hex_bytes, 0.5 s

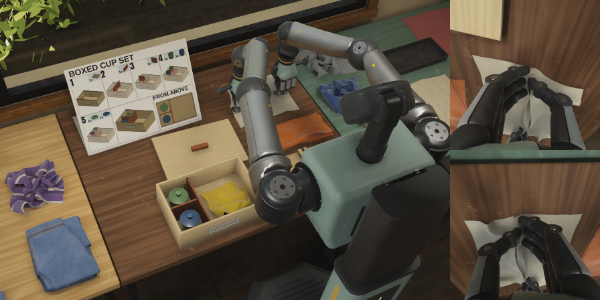R 297 1534 1523, 0 100 -2, 48 -2 -88, 0, tips 0 -14 146, 23 -2 145, 0 4 148, -23 -2 146. L 134 1535 1435, 1 100 -1, -48 2 88, 1, tips 0 14 145, 23 -1 146, 0 -5 147, -23 0 145. Base. Camera 1554, 4 78 62, 100 -5 0

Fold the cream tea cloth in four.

80D7FB76F800800800FFF8008008008008008008008008008008008007FB8117637EA80681EFFF800800800800800800800800800800800800800800800
